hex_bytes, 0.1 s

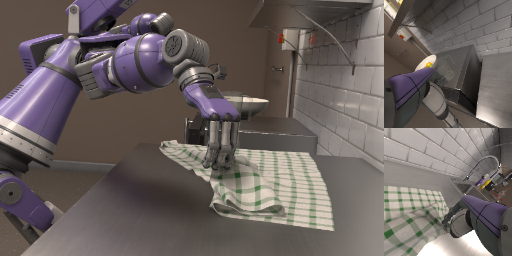R 58 169 757, 3 100 -6, 50 -6 -86, 0, tips 15 46 122, 24 55 126, 2 53 125, -13 48 122. L -28 71 1691, 0 100 0, -75 0 -66, 96, tips 15 12 123, 21 -106 124, 4 -106 125, -13 -107 122. Camera 1144, 1 15 99, 100 -6 0

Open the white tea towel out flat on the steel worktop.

71D78B7CF7AA7DD847FFF800800800800800800800800800800800800801801800800800801000800800800800800800800800800800800800
